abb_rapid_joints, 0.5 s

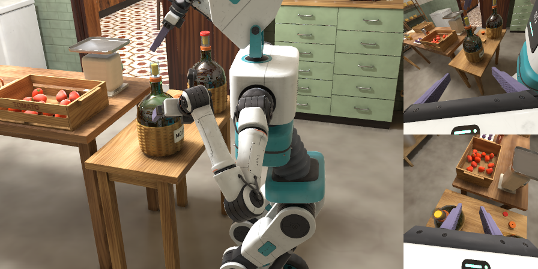R joints 106 57 -62 105 -96 102 43, 515 -293 1134, 58 3 -81, 5 -100 0, 54. L joints -9 62 57 143 -58 84 -16, 297 215 1060, 43 -71 -55, -89 -45 -11, 128. Torso joints 275. Base. Camera -104 1563 1693, 21 -87 -45, -98 -21 -5
T_ROB_R: MoveAbsJ [106.3,57.0,-62.4,105.1,-96.2,102.3,42.7], vmax, fine, tool0;
T_ROB_R: g_MoveTo 54.4;
T_ROB_L: MoveAbsJ [-8.6,62.2,56.9,143.0,-57.9,83.6,-15.6], vmax, fine, tool0;
T_ROB_L: g_MoveTo 128.0;
Set_torso [275.2];
Set_base [0.0,0.0,0.0];

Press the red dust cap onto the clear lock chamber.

T_ROB_R: MoveAbsJ [99.9,63.3,-70.5,101.8,-110.7,96.1,51.9], vmax, fine, tool0;
T_ROB_R: g_MoveTo 71.6;
T_ROB_L: MoveAbsJ [-8.5,62.3,56.9,143.0,-57.9,83.6,-15.6], vmax, fine, tool0;
